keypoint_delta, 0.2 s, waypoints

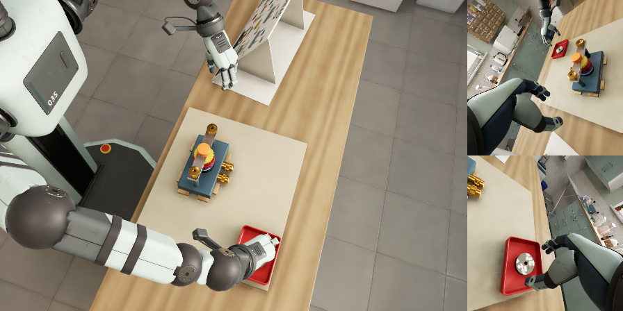R 88 839 161, -1 100 1, 86 0 51, 59, tips 12 3 104, 20 75 105, 6 75 105, -8 34 53. L 4 736 563, 0 100 -1, -61 1 79, 45, tips 13 -11 104, 20 -68 106, 6 -68 105, -9 -34 55. Base. Camera 936, 5 90 43, 100 -5 0

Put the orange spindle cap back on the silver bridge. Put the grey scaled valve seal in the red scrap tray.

R466467488500501512501501490t500501500i500500500r500500501 L498499500498501503504501496t500500500i500500500m500501499r500500500 B500500500
